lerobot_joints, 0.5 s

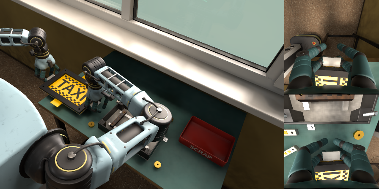R joints 77 18 -85 101 -102 94 82, 400 5 35, -1 -1 -100, -100 -1 1, 12, tips 19 -16 129, 19 12 127, -19 22 130, -19 -22 130. L joints 76 78 -83 121 -96 85 43, 396 318 34, -1 0 -100, 100 2 -1, 25, tips 19 20 131, 19 -20 131, -19 -21 131, -19 20 131. Torso joints 573. Base. Camera -11 -420 731, 62 32 -72, 55 -83 10
{"right_j1.pos": 76.9, "right_j2.pos": 17.6, "right_j3.pos": -84.6, "right_j4.pos": 101.4, "right_j5.pos": -101.8, "right_j6.pos": 94.3, "right_j7.pos": 82.3, "right_grip.pos": 11, "right_thumb_x.pos": 18.7, "right_thumb_y.pos": -16.0, "right_thumb_z.pos": 128.6, "right_index_x.pos": 18.6, "right_index_y.pos": 12.0, "right_index_z.pos": 127.4, "right_middle_x.pos": -18.6, "right_middle_y.pos": 22.4, "right_middle_z.pos": 130.4, "right_ring_x.pos": -18.6, "right_ring_y.pos": -21.6, "right_ring_z.pos": 130.2, "left_j1.pos": 75.9, "left_j2.pos": 78.5, "left_j3.pos": -83.4, "left_j4.pos": 120.5, "left_j5.pos": -95.9, "left_j6.pos": 85.4, "left_j7.pos": 43.0, "left_grip.pos": 22, "left_thumb_x.pos": 18.8, "left_thumb_y.pos": 20.4, "left_thumb_z.pos": 130.8, "left_index_x.pos": 18.6, "left_index_y.pos": -20.4, "left_index_z.pos": 130.9, "left_middle_x.pos": -18.6, "left_middle_y.pos": -20.8, "left_middle_z.pos": 131.3, "left_ring_x.pos": -18.6, "left_ring_y.pos": 19.7, "left_ring_z.pos": 131.0, "t1.pos": 573.2, "forward.pos": 0.0, "left.pos": 0.0, "turn_left.pos": 0.0}

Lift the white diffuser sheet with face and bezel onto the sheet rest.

{"right_j1.pos": 75.2, "right_j2.pos": 17.9, "right_j3.pos": -86.3, "right_j4.pos": 101.0, "right_j5.pos": -104.1, "right_j6.pos": 92.0, "right_j7.pos": 81.9, "right_grip.pos": 10, "right_thumb_x.pos": 18.7, "right_thumb_y.pos": -16.4, "right_thumb_z.pos": 128.8, "right_index_x.pos": 18.6, "right_index_y.pos": 12.2, "right_index_z.pos": 127.6, "right_middle_x.pos": -18.6, "right_middle_y.pos": 10.7, "right_middle_z.pos": 127.0, "right_ring_x.pos": -18.6, "right_ring_y.pos": -11.5, "right_ring_z.pos": 127.5, "left_j1.pos": 73.6, "left_j2.pos": 78.2, "left_j3.pos": -84.7, "left_j4.pos": 120.0, "left_j5.pos": -98.3, "left_j6.pos": 82.3, "left_j7.pos": 43.1, "left_grip.pos": 22, "left_thumb_x.pos": 18.8, "left_thumb_y.pos": 20.6, "left_thumb_z.pos": 130.8, "left_index_x.pos": 18.6, "left_index_y.pos": -20.7, "left_index_z.pos": 130.9, "left_middle_x.pos": -18.6, "left_middle_y.pos": -7.2, "left_middle_z.pos": 127.2, "left_ring_x.pos": -18.6, "left_ring_y.pos": 8.6, "left_ring_z.pos": 127.9, "t1.pos": 573.4, "forward.pos": 0.0, "left.pos": -0.1, "turn_left.pos": 0.0}
